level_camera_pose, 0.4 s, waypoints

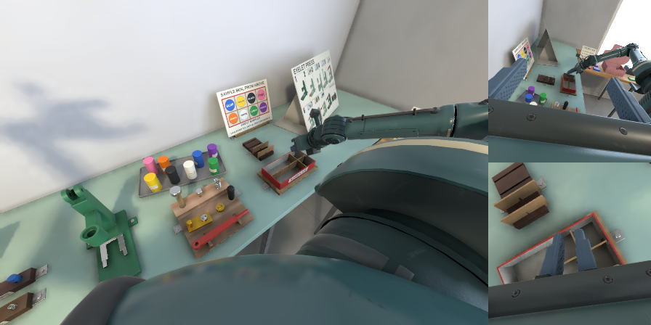R 204 424 509, -21 79 58, 95 1 33, 16. L -399 36 210, 82 7 57, 57 -7 -82, 110. Base. Head -36 45. Camera 517, 0 70 71, 100 0 0
R551606377479579558595501533016 L400509302582507557557493418110 B500500500 E500500

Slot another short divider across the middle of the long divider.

R539607384506579561599501490016
